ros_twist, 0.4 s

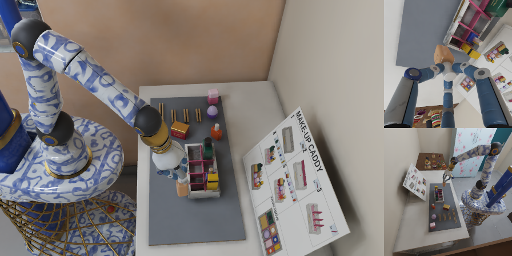R 468 -61 170, 32 6 -95, 93 18 32, 19, tips 0 -16 147, 15 8 146, -16 10 147. Base. Camera 592 -624 1049, -11 65 -76, 98 18 2

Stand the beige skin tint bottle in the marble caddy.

twist: {linear: {x: 0.108, y: 0.217, z: 0.085}, angular: {x: -0.01, y: 0.09, z: -0.18}}
gripper: {position: 0.004}
thumb: {thumb_x: 0.000, thumb_y: 0.000, thumb_z: 0.000}
index: {index_x: 0.000, index_y: 0.000, index_z: 0.000}
middle: {middle_x: 0.000, middle_y: 0.000, middle_z: 0.000}
cmd_vel: {linear: {x: 0.000, y: 0.000}, angular: {z: 0.000}}
